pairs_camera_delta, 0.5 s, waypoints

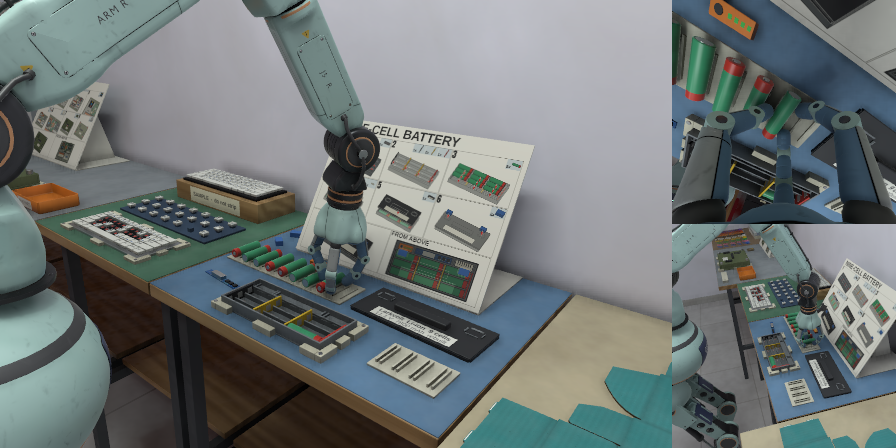R -3 101 957, -11 91 41, 76 34 -55, 31, tips 0 -23 146, 21 11 146, -21 12 146. Base. Camera 442, 2 -94 -34

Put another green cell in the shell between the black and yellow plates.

position x=+0 y=+1 z=+0 grip=-16 thumb thumb_x=+0 thumb_y=+4 thumb_z=+0 index index_x=-8 index_y=-4 index_z=+0 middle middle_x=+7 middle_y=-4 middle_z=+0
